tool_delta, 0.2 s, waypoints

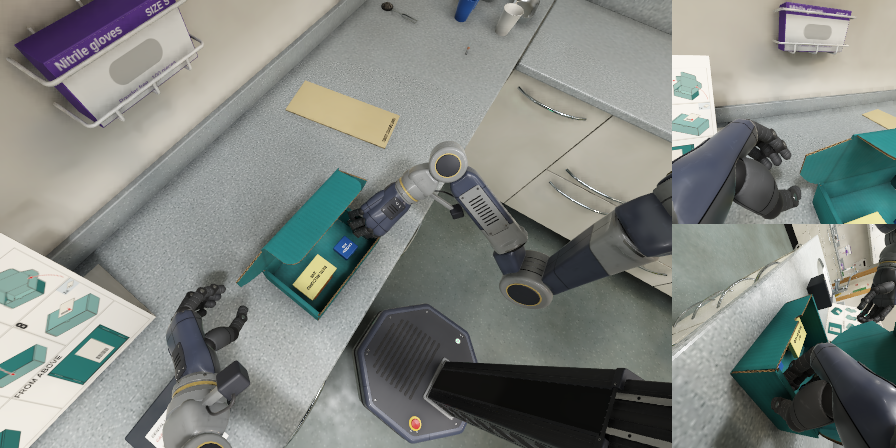R 103 638 282, -38 89 26, -56 0 -83, 3, tips 16 38 124, 21 56 125, 6 56 125, -13 55 122, -27 53 109. L -145 518 80, 30 74 61, 82 14 -56, 35, tips 15 -22 124, 21 -71 125, 4 -72 125, -12 -73 121, -27 -74 109. Base. Camera 694, 6 91 40, 100 -6 0

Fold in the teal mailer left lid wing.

R500500500500500500497t505540476i498474486m500489495r501494497l500500500 L512491526496501504499t501497500i499501500m500500500r500501500l500501500 B500500500
